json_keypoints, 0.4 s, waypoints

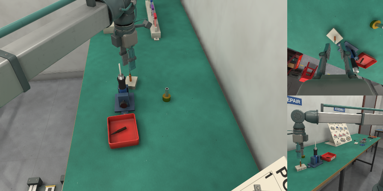R 867 -559 100, 0 0 -100, -81 -58 0, 28. Camera 149 -584 604, 73 -2 -68, -7 -100 -5
{"arm": {"points": [867.4, -559.2, 220.2, 887.1, -545.4, 100.2, 847.7, -573.6, 100.3]}}

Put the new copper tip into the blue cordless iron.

{"arm": {"points": [867.5, -559.3, 207.2, 887.4, -545.6, 87.2, 848.0, -573.8, 87.2]}}
